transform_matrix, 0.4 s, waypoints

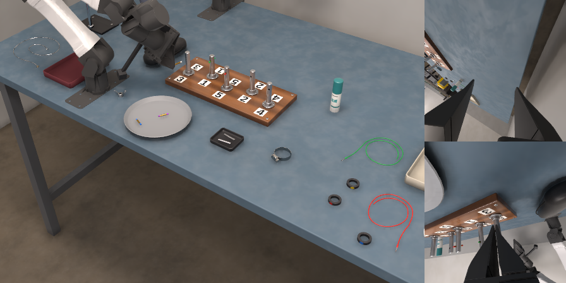R 224 -165 64, 24 69 -69, -94 34 2, 3. L 331 349 107, 44 -44 -78, 26 89 -36, 75. Camera 1127 -1141 905, -47 60 -65, 80 60 -3
right matrix: -0.249 -0.940 0.235 0.224 -0.643 0.342 0.686 -0.165 -0.725 0.019 -0.689 0.064; gripper: 0.003
left matrix: -0.860 0.263 0.438 0.331 0.047 0.894 -0.445 0.349 -0.508 -0.362 -0.781 0.107; gripper: 0.075

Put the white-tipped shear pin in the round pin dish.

right matrix: -0.349 -0.881 0.320 0.292 -0.682 0.473 0.557 -0.294 -0.643 -0.024 -0.766 0.056; gripper: 0.002
